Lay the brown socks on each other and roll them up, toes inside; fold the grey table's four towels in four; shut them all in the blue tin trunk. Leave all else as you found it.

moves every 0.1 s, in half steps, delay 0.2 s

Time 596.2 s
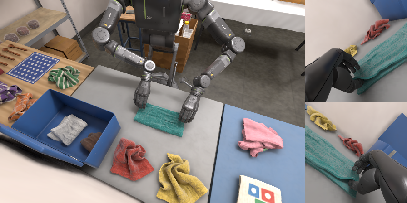C557 R485673361489587451481450416024t515527625i521566625m504566626r487566622l472567609e426615434 L537673341476587456542550576023t515473625i521434625m504435625r487434622l472432610e615629435

R503496521t500501500 L509496516
R501496523 L510496518
R503498521 L510496521
R503496521 L510496521
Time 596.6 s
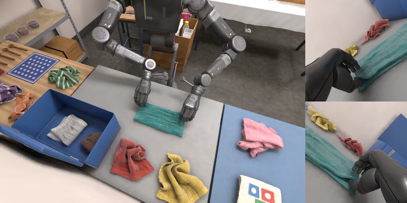C557 R486672364489587451481450416023t515528625i521566625m504566626r487566622l472567609e426615434 L539672344476587456542550576022t515472625i521434625m504435625r487434622l472432610e616629436

R503494521 L509494519
R501488520 L509488516
R500482518 L509482516
R500476516 L507476515
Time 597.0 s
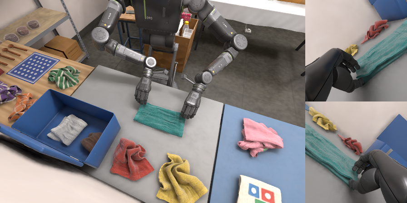C557 R486672368489587451481450416023t515528625i521566625m504566626r487566622l472567609e425616435 L541672347476587456542550576022t515472625i521434625m504435625r487434622l472432610e619628439

R500472516t500499500i500501501m500501500r500501500l500502500e495480497 L508470512t500501500i500499500m500499500r500499500l500499500
R501470510503494500500t500493500i500506501m500506500r500507500l500507500 L509466508499504498500t500504500i500496500m500496500r500496500l500496500
R500472503506488500500t500488500i500512500m500512500r500511500l500512500 L510468505500508497500
R500474494510480502500t500484500i500515500m500516500r500515500l501514500 L510470502503514497500
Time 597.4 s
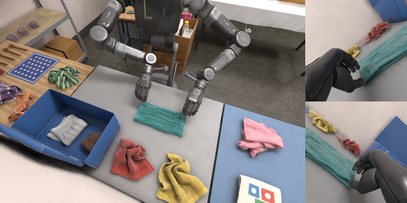C557 R487666371489587452482450415027t515526625i521568626m504568626r487568622l472570609e423612435 L543666350476587456542550575025t515473625i521433625m504433625r487432622l472431610e623623441

R502478487514474504500t500483500i500517500m500517500r500517500l501514500 L511468498503520497500
R503478482514470504500t500482500i500517500m500517500r500516500l501514498 L512468495503522497500
R504478480514468504500t500482499i500517499m500517499r500516499l500513496 L512468495505524496500
R501480483513472502500t500484499i500512500m500515500r500516500l500512495e480456501 L510472497505520496500
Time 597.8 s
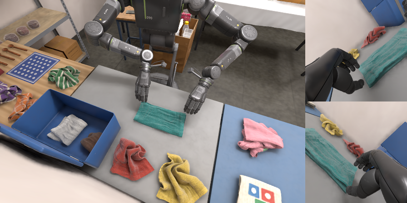C557 R488662369495590458498458409069t515505625i521589626m504589626r487589622l473589609e418606435 L545661349472588461552548571030t515476625i521431625m504431625r487430622l472429610e626612438

R501484489510478502500m500510500e489466499 L509476498502514499500
R501488492508484501500i500504499r500506500e493478501 L507484499502510499500e499458490
R502490493507486502500l499503499e496482501 L509486498500508497500e499474493
R501488492506486500500e497480500 L506484498500510497500
